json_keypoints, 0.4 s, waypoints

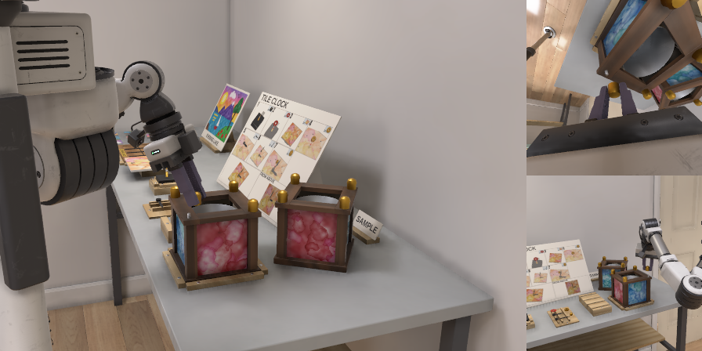R 522 111 176, 24 -30 -92, 89 46 9, 20. Base. Camera -47 -663 504, 66 69 -29, 73 -69 1
{"arm": {"points": [492.8, 146.9, 286.4, 504.5, 102.0, 174.0, 539.8, 120.2, 177.5]}, "base": [0.0, 0.0, 0.000]}

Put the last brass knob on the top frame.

{"arm": {"points": [485.2, 159.5, 283.2, 503.9, 113.1, 173.7, 520.8, 124.6, 173.6]}, "base": [0.0, 0.1, 0.000]}
